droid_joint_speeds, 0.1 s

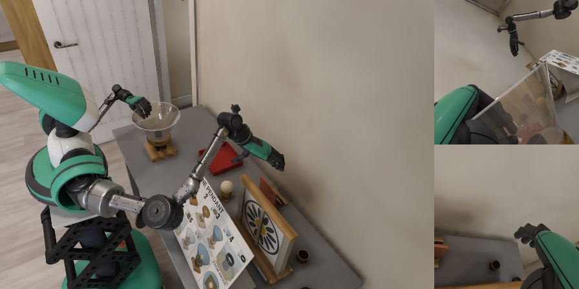R joints 103 56 -63 81 59 -99 46, 580 -393 403, 0 1 -100, 86 -51 -1, 96, tips 15 -33 110, 21 125 111, 4 126 112, -13 127 108, -29 119 90. L joints 2 29 38 103 114 -97 -66, 383 329 195, 29 -67 -69, -25 64 -72, 0, tips 15 -40 124, 21 -54 124, 3 -53 125, -12 -56 121, -28 -69 109. Torso joints 264. Base. Camera 102 -967 1141, 36 65 -66, 88 -47 2

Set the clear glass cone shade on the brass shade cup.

[0.00, 0.00, 0.00, 0.01, 0.00, 0.00, 0.00, 0.00, 0.000, 0.000, 0.000, 0.000, 0.000, 0.000, 0.000, 0.000, 0.000, 0.000, 0.000, 0.000, 0.000, 0.000, 0.000, -0.04, -0.03, 0.01, 0.00, -0.01, -0.01, -0.04, 1.00, 0.000, 0.000, 0.000, 0.000, 0.000, 0.000, 0.000, 0.000, 0.000, 0.000, 0.000, 0.000, 0.000, 0.000, 0.000, 0.000, 0.000, 0.000, 0.00]
